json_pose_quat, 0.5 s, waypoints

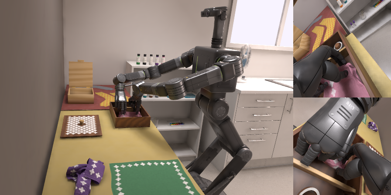R 524 -159 42, 0 0 -100, 0 100 0, 19, tips 15 30 125, 24 63 126, 6 64 125, -10 40 66, -21 39 59. L 429 -159 42, 0 0 -100, 0 100 0, 19, tips 15 -30 125, 23 -64 125, 6 -64 126, -10 -40 66, -22 -40 59. Base. Camera 786 1312 587, -26 -92 -28, -96 25 7
{"right": {"position": [0.524, -0.159, 0.042], "rotation": [0.000, 0.002, 1.000, 0.000], "gripper": 0.019, "thumb": [0.015, 0.030, 0.125], "index": [0.024, 0.063, 0.126], "middle": [0.006, 0.064, 0.125], "ring": [-0.010, 0.040, 0.066], "little": [-0.021, 0.039, 0.059]}, "left": {"position": [0.429, -0.159, 0.042], "rotation": [0.001, 0.002, 1.000, 0.000], "gripper": 0.019, "thumb": [0.015, -0.030, 0.125], "index": [0.023, -0.064, 0.125], "middle": [0.006, -0.064, 0.126], "ring": [-0.010, -0.040, 0.066], "little": [-0.022, -0.040, 0.059]}, "base": [0.000, 0.000, 0.000]}

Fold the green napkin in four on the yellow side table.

{"right": {"position": [0.522, -0.147, 0.113], "rotation": [0.001, 0.126, 0.992, 0.001], "thumb": [0.015, 0.030, 0.124]}, "left": {"position": [0.444, -0.105, 0.114], "rotation": [0.000, -0.125, 0.992, 0.002], "thumb": [0.015, -0.029, 0.124], "index": [0.024, -0.064, 0.126], "ring": [-0.010, -0.040, 0.065], "little": [-0.021, -0.039, 0.059]}}
